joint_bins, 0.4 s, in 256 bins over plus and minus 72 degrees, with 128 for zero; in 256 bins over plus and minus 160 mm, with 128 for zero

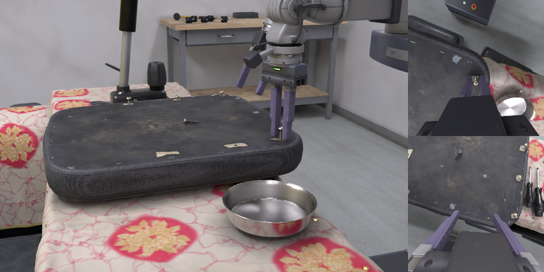R joints -12 21 26 0 -62 0, 596 -55 117, 46 10 -88, 21 -98 0, 80. L joints 6 95 95 0 -90 -161, 638 228 89, 0 0 -100, -42 91 0, 18. Torso joints 698. Camera 1019 1029 378, -25 -91 -32, -96 27 -1

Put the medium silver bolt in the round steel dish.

128 128 128 128 128 128 255 128 129 129 128 127 124 56 128
